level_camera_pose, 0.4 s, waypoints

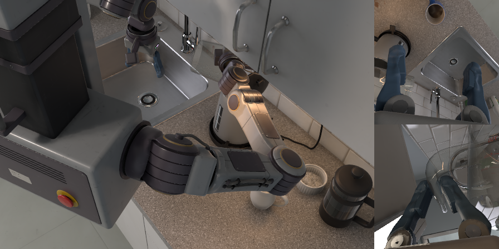R 122 764 964, 1 6 100, -2 100 -6, 9. L -100 714 798, 0 100 0, -90 0 44, 72. Base. Camera 1152, 0 76 65, 100 0 0
R530691491501506600498600494009 L475678449500600500410500544072 B500500500

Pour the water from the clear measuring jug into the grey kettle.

R523692494502512599515598488000 B500501500
